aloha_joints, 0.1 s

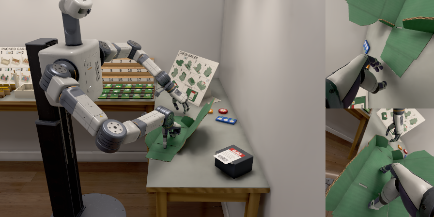R joints 59 26 -83 94 73 -48 -19, 479 43 815, 2 3 -100, 14 99 3, 96, tips 15 -12 122, 24 106 124, 6 106 125, -10 40 66, -21 39 60. L joints 49 77 -77 116 31 -50 33, 487 390 835, 7 37 -92, -93 35 7, 38, tips 15 -20 124, 24 -73 126, 6 -73 125, -10 -40 66, -21 -39 60. Torso joints 700. Base. Camera 736 -1294 1594, -19 89 -40, 98 21 0
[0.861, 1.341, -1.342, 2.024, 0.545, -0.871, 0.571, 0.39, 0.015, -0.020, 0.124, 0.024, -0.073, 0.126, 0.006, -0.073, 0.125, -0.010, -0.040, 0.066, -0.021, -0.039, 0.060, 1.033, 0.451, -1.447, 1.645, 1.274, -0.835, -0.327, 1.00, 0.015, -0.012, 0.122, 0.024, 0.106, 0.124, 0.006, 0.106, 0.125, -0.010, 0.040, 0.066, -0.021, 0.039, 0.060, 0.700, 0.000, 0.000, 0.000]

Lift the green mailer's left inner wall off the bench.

[0.847, 1.321, -1.347, 2.003, 0.523, -0.863, 0.583, 0.40, 0.015, -0.020, 0.124, 0.024, -0.073, 0.126, 0.006, -0.073, 0.125, -0.010, -0.040, 0.066, -0.021, -0.039, 0.059, 1.022, 0.444, -1.462, 1.617, 1.275, -0.842, -0.335, 0.92, 0.017, -0.008, 0.123, 0.024, 0.106, 0.124, 0.005, 0.094, 0.127, -0.010, 0.040, 0.066, -0.021, 0.039, 0.060, 0.699, 0.000, 0.000, 0.000]
